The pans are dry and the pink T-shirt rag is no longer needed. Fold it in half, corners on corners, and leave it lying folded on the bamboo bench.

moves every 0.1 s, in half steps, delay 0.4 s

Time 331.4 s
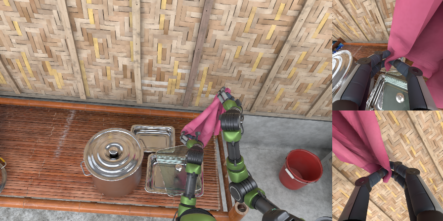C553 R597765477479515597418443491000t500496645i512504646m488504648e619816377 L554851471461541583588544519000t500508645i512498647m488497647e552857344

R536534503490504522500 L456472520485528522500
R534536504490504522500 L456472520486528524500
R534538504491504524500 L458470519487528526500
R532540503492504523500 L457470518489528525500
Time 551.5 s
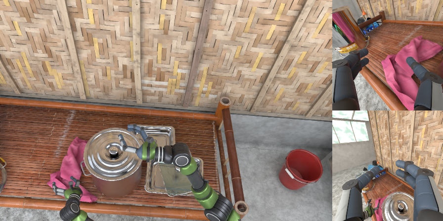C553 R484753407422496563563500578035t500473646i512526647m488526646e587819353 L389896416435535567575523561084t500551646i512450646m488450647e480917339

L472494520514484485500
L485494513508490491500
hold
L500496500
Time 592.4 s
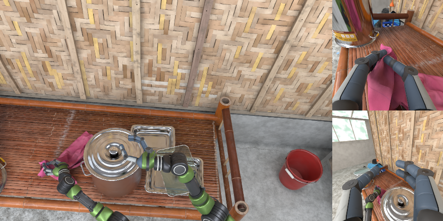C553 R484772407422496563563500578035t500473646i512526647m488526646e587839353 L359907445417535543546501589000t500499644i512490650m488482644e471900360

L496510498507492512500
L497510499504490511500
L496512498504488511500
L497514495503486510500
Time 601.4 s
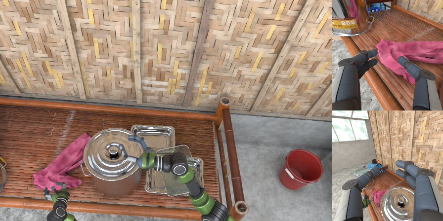C553 R485773407422496563563500578035t500473646i512526647m488526646e588839353 L380908408443549565575501566045t500532646i512469647m488470646e470924337

L560494468498520497500
L539496480
hold
hold
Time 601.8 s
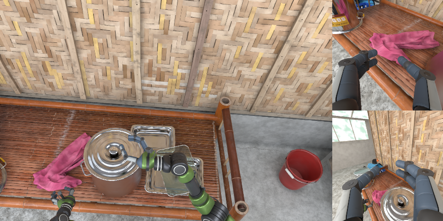C553 R485773407422496563563500578035t500473646i512526647m488526646e588839353 L394906401454552572584500554045t500532646i512469647m488470646e472928333

hold
hold
L501502495500502509500
L499508489502506520500
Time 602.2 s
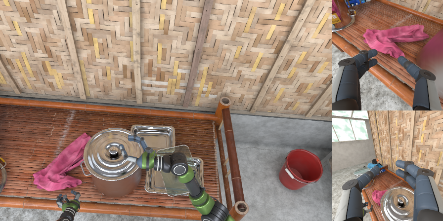C553 R485773407422496563563500578035t500473646i512526647m488526646e588839353 L399906398458553574587500550045t500532646i512469647m488470646e472930331

L497512486504508528500
L497512486504508532500
L497512486504508535500
L497514486503508533500
L497514486501510534500
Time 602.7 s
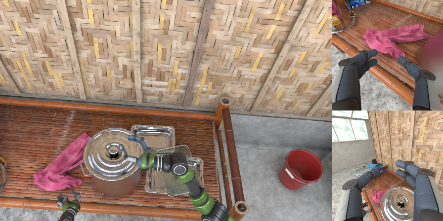C553 R485773407422496563563500578035t500473646i512526647m488526646e588839353 L398907397455549575588507547045t500532646i512469647m488470646e473932330

L498514488500510532500
L496514489498510533500
L496514489497510532500
L496514489496510532500
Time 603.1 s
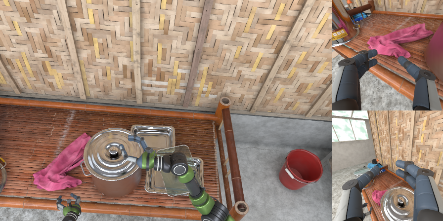C553 R485773407422496563563500578035t500473646i512526647m488526646e588839353 L397910395451538578587524543045t500532646i512469647m488470646e476936328

L496514489496510532500
L497514490494510533500
L497516490494510533500
L495516491493510532500
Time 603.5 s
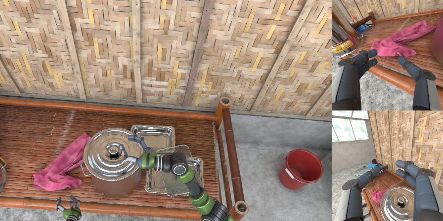C553 R485773407422496563563500578035t500473646i512526647m488526646e588839353 L397912394449530581584539538045t500532646i512469647m488470646e478939327

L494516490495510531500
L495516491493512532500
L495518491492512530500
L495518491490512531500
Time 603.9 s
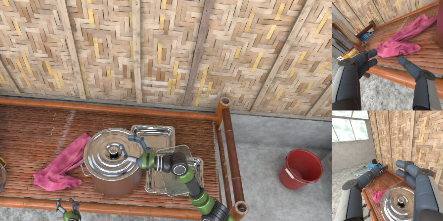C553 R485773407422496563563500578035t500473646i512526647m488526646e588839353 L396915392449523583576556531045t500532646i512469647m488470646e480941326

L495518491489510529500
L492518491486510529500
L493520492485510530500
L493520492485508530500
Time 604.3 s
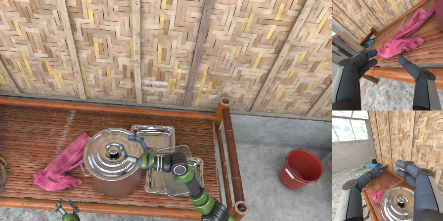C553 R485773407422496563563500578035t500473646i512526647m488526646e588839353 L395918391451517586566571524045t500532646i512469647m488470646e481943325

L493522492486508531500
L493522492488508532500
L494524494490508531500
L494524494493506532500
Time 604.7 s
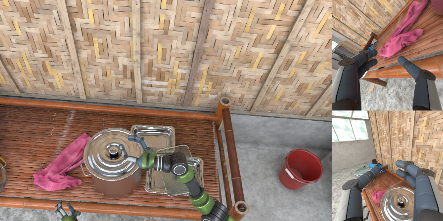C553 R485773407422496563563500578035t500473646i512526647m488526646e588839353 L393922390454516587552585512045t500532646i512469647m488470646e482943324

L494524494494506533500
L494524494496506534500
L494524494496506532500
L495522496498504529500
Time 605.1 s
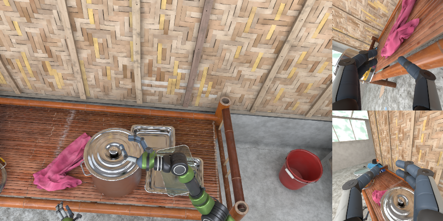C553 R485773407422496563563500578035t500473646i512526647m488526646e588839353 L392927389455513589536593504045t500532646i512469647m488470646e484946324

L495518496499504526500
hold
hold
hold
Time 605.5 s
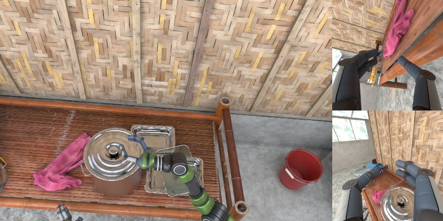C553 R485773407422496563563500578035t500473646i512526647m488526646e588839353 L391931388457507590517599501045t500532646i512469647m488470646e487949323

hold
L498490501502498492500t500508500i500492500m500491500
L497482502503494482500t500517500i500483500m500483500
L496474505504492475500t500518500i500482500m500481500
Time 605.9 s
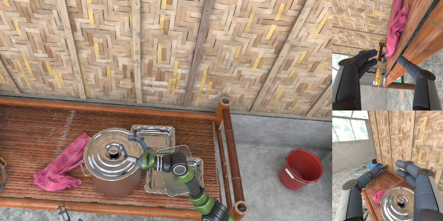C553 R485773407422496563563500578035t500473646i512526647m488526646e588839353 L390933388457504590510600500045t500532646i512469647m488470646e489950323

L496472505502492471500i500487500
L494472506502492471500
L494474506504490470500m500498500
L495474507505490472500
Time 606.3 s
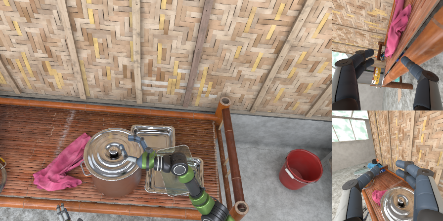C553 R485773407422496563563500578035t500473646i512526647m488526646e588839353 L390930388455507589520598503077t500548646i512454647m488453647e487948323

L496474509505488472500
L496476509503488473500
L496478509502488471500
L496478509503488473500
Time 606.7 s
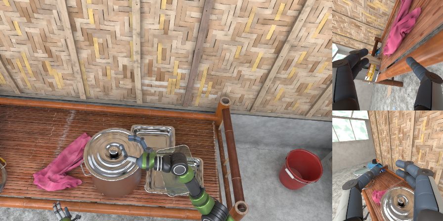C553 R485773407422496563563500578035t500473646i512526647m488526646e588839353 L388926389452513587537593506084t500551646i512450647m488450647e483945325

L497478511503486473500
L495478512503486473500
L496480514503484473500
L496480514501484474500
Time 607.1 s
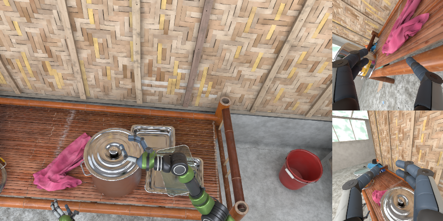C553 R485773407422496563563500578035t500473646i512526647m488526646e588839353 L387923391449519584549586510084t500551646i512450647m488450647e480941326

L497480515501484474500
L497480515501484474500
L497482515501484474500
L497482518501482474500
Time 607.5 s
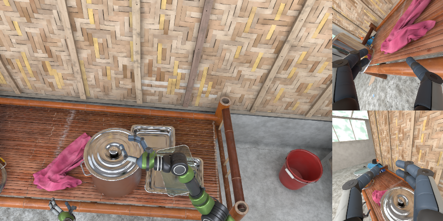C553 R485773407422496563563500578035t500473646i512526647m488526646e588839353 L386920393445527579562577517084t500551646i512450647m488450647e477937329

L497482518502482476500
L498482520502482476500
L497484518501482477500
L498484520501482477500
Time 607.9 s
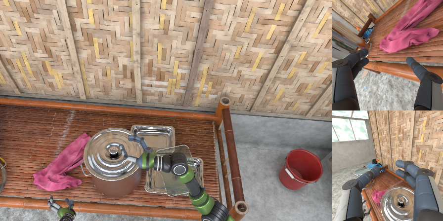C553 R485773407422496563563500578035t500473646i512526647m488526646e588839353 L386918396442536573571566524084t500551646i512450647m488450647e475933332

L498486522501482477500
L498486522502480476500
L498488522502480476500
L501490522502480476500
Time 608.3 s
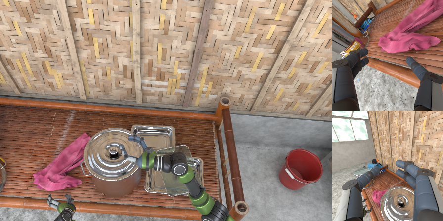C553 R485773407422496563563500578035t500473646i512526647m488526646e588839353 L385916400440544567577555532084t500551646i512450647m488450647e473929335

L502490524503480477500
L502492524503480477500
L500494525503480477500
L503496526504480479500
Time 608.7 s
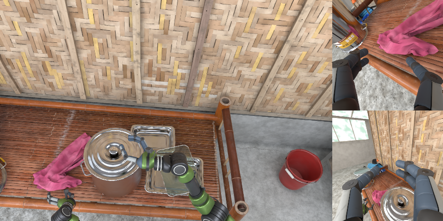C553 R485773407422496563563500578035t500473646i512526647m488526646e588839353 L384914404440552561580543542084t500551646i512450647m488450647e472925338

L503498526504478479500
L504500528504478479500
L505502529502476480500
L507504528502476480500
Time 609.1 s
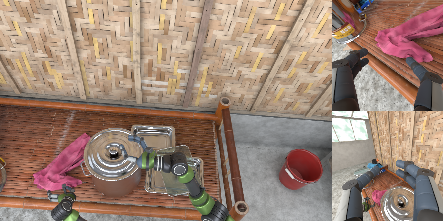C553 R485773407422496563563500578035t500473646i512526647m488526646e588839353 L384914409440560554579530554084t500551646i512450647m488450647e471922342

L507506528503476482500
L508508530503478482500
L509508532503478482500
L511510535502476480500
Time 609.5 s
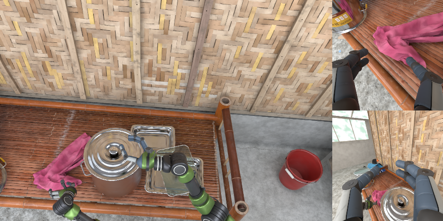C553 R485773407422496563563500578035t500473646i512526647m488526646e588839353 L385915413441565547574521564084t500551646i512450647m488450647e471920346

L512514537502476478500
L512520541498476480500
L516528544495480480500
L523542544492482482500
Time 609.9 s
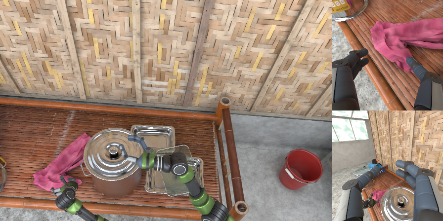C553 R485773407422496563563500578035t500473646i512526647m488526646e588839353 L386917418443572540566511574084t500551646i512450647m488450647e473919349

L530554540491486484500
L531568531492492491500
L527576519495496496500
L518576508
